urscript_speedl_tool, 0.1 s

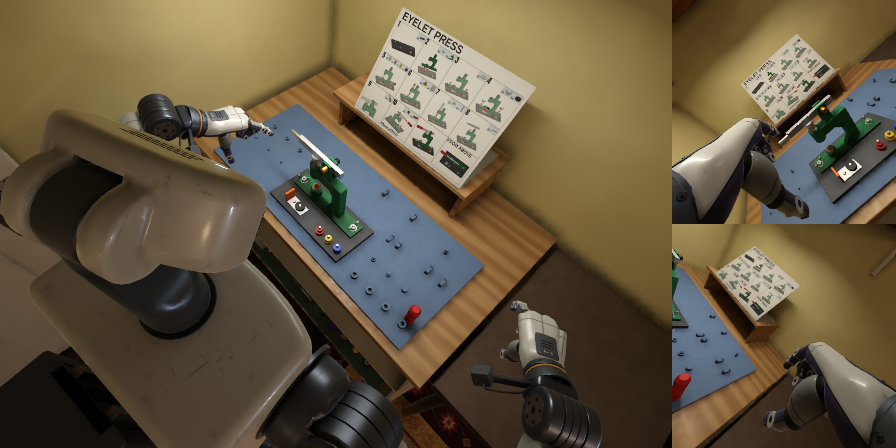R 363 688 191, 11 94 33, 31 -35 88, 48, tips 16 3 125, 15 90 126, 6 44 74, -10 40 66, -21 39 60. L -176 688 632, 29 94 17, -81 34 -48, 71, tips 15 12 123, 15 -105 123, 6 -44 74, -10 -41 66, -22 -40 59. Base. Camera 961, 4 86 52, 100 -5 0

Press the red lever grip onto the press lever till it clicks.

speedl(in_tool([0.000, 0.000, 0.000, 0.00, 0.00, 0.00]), a=5) # right
rq_move(127) # right
set_thumb([0.000, 0.000, 0.000]) # right
set_index([0.000, 0.000, 0.000]) # right
set_middle([0.000, 0.000, 0.000]) # right
set_ring([0.000, 0.000, 0.000]) # right
set_little([0.000, 0.000, 0.000]) # right
speedl(in_tool([0.000, 0.000, 0.000, 0.00, 0.00, 0.00]), a=5) # left
rq_move(65) # left
set_thumb([0.000, 0.000, 0.000]) # left
set_index([0.000, 0.000, 0.000]) # left
set_middle([0.000, 0.000, 0.000]) # left
set_ring([0.000, 0.000, 0.000]) # left
set_little([0.000, 0.000, 0.000]) # left
set_base([-0.005, -0.041, -0.36])
